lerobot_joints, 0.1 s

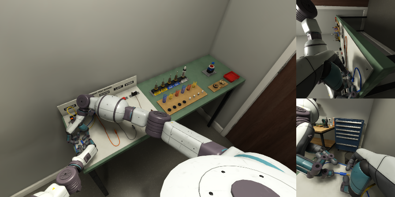R joints 89 -1 -62 42 97 -82 -46, 754 190 823, -45 2 -89, 3 100 0, 8, tips 25 38 133, 26 79 135, 9 54 93. L joints 80 65 -86 120 -11 -22 12, 699 183 865, 87 6 -50, -11 99 -6, 9, tips 21 -37 153, 24 -79 155, 9 -54 93. Torso joints 455. Base. Camera 180 145 1769, 52 -39 -76, -55 -83 5
{"right_j1.pos": 89.0, "right_j2.pos": -1.0, "right_j3.pos": -62.4, "right_j4.pos": 41.6, "right_j5.pos": 96.8, "right_j6.pos": -82.2, "right_j7.pos": -46.4, "right_grip.pos": 7, "right_thumb_x.pos": 24.5, "right_thumb_y.pos": 38.2, "right_thumb_z.pos": 132.5, "right_index_x.pos": 26.3, "right_index_y.pos": 79.2, "right_index_z.pos": 135.2, "right_middle_x.pos": 8.6, "right_middle_y.pos": 53.8, "right_middle_z.pos": 92.9, "left_j1.pos": 80.5, "left_j2.pos": 64.9, "left_j3.pos": -85.8, "left_j4.pos": 120.3, "left_j5.pos": -10.5, "left_j6.pos": -22.3, "left_j7.pos": 12.3, "left_grip.pos": 8, "left_thumb_x.pos": 21.3, "left_thumb_y.pos": -37.3, "left_thumb_z.pos": 153.3, "left_index_x.pos": 23.5, "left_index_y.pos": -79.1, "left_index_z.pos": 154.9, "left_middle_x.pos": 8.7, "left_middle_y.pos": -54.3, "left_middle_z.pos": 93.1, "t1.pos": 454.9, "forward.pos": 0.0, "left.pos": 0.0, "turn_left.pos": 0.0}

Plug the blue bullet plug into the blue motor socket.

{"right_j1.pos": 88.8, "right_j2.pos": -0.8, "right_j3.pos": -62.4, "right_j4.pos": 42.0, "right_j5.pos": 96.8, "right_j6.pos": -82.1, "right_j7.pos": -46.3, "right_grip.pos": 6, "right_thumb_x.pos": 23.5, "right_thumb_y.pos": 39.2, "right_thumb_z.pos": 133.5, "right_index_x.pos": 26.3, "right_index_y.pos": 76.2, "right_index_z.pos": 135.2, "right_middle_x.pos": 8.6, "right_middle_y.pos": 53.9, "right_middle_z.pos": 92.2, "left_j1.pos": 80.6, "left_j2.pos": 64.9, "left_j3.pos": -85.9, "left_j4.pos": 120.3, "left_j5.pos": -10.4, "left_j6.pos": -22.2, "left_j7.pos": 12.2, "left_grip.pos": 8, "left_thumb_x.pos": 21.2, "left_thumb_y.pos": -37.4, "left_thumb_z.pos": 153.3, "left_index_x.pos": 23.2, "left_index_y.pos": -79.3, "left_index_z.pos": 155.1, "left_middle_x.pos": 8.6, "left_middle_y.pos": -54.3, "left_middle_z.pos": 92.8, "t1.pos": 454.5, "forward.pos": 0.0, "left.pos": 0.1, "turn_left.pos": 0.0}
